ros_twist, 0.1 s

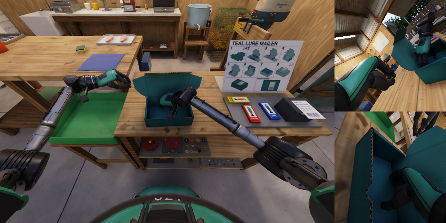R 527 -7 18, 28 -14 -95, 53 85 3, 75, tips 14 2 125, 22 92 125, 6 92 126, -10 41 65, -21 39 59. L 591 205 135, 34 -61 -72, -26 67 -69, 0, tips 15 -38 124, 24 -51 126, 6 -54 125, -10 -40 66, -22 -39 59. Base. Head 0 46. Camera 112 0 497, 64 0 -77, 0 -100 0

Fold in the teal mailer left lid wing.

right_twist: {linear: {x: 0.000, y: 0.000, z: 0.000}, angular: {x: 0.00, y: 0.00, z: 0.00}}
right_gripper: {position: 0.075}
right_thumb: {thumb_x: 0.000, thumb_y: 0.000, thumb_z: 0.000}
right_index: {index_x: 0.000, index_y: 0.000, index_z: 0.000}
right_middle: {middle_x: 0.000, middle_y: 0.000, middle_z: 0.000}
right_ring: {ring_x: 0.000, ring_y: 0.000, ring_z: 0.000}
right_little: {little_x: 0.000, little_y: 0.000, little_z: 0.000}
left_twist: {linear: {x: 0.004, y: -0.094, z: -0.040}, angular: {x: 0.03, y: 0.19, z: 0.03}}
left_gripper: {position: 0.000}
left_thumb: {thumb_x: 0.000, thumb_y: -0.017, thumb_z: 0.000}
left_index: {index_x: 0.000, index_y: 0.000, index_z: 0.000}
left_middle: {middle_x: 0.000, middle_y: 0.000, middle_z: 0.000}
left_ring: {ring_x: 0.000, ring_y: 0.000, ring_z: 0.000}
left_little: {little_x: 0.000, little_y: 0.000, little_z: 0.000}
cmd_vel: {linear: {x: 0.000, y: 0.000}, angular: {z: 0.00}}
head: {pan: 0.00, tilt: 0.00}
